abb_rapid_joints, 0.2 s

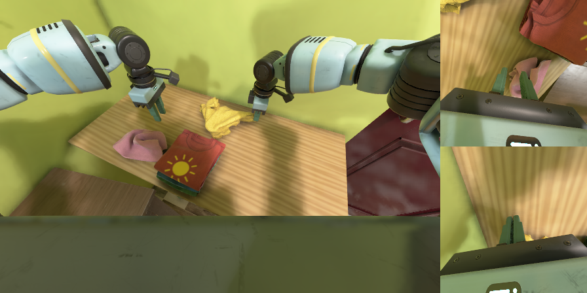R joints 125 18 -120 69 106 -68 152, 617 -149 52, 5 -3 -100, -96 28 -5, 3. L joints 120 37 -96 88 94 -87 -51, 561 212 122, 0 0 -100, -98 20 0, 28. Torso joints 419. Base. Head 0 56. Camera 178 0 485, 56 0 -83, 0 -100 0
T_ROB_R: MoveAbsJ [125.2,17.6,-120.5,68.9,106.5,-68.0,152.2], vmax, fine, tool0;
T_ROB_R: g_MoveTo 2.7;
T_ROB_L: MoveAbsJ [120.2,37.1,-96.1,87.7,94.1,-87.3,-51.1], vmax, fine, tool0;
T_ROB_L: g_MoveTo 27.8;
Set_torso [419.5];
Set_base [0.0,0.0,0.0];
Set_head [0.0,55.9];

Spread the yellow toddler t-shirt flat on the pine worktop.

T_ROB_R: MoveAbsJ [128.8,20.6,-121.8,74.3,107.1,-68.2,148.5], vmax, fine, tool0;
T_ROB_R: g_MoveTo 0.0;
T_ROB_L: MoveAbsJ [120.2,37.0,-96.1,87.7,94.1,-87.3,-51.1], vmax, fine, tool0;
Set_base [-0.1,0.0,0.0];
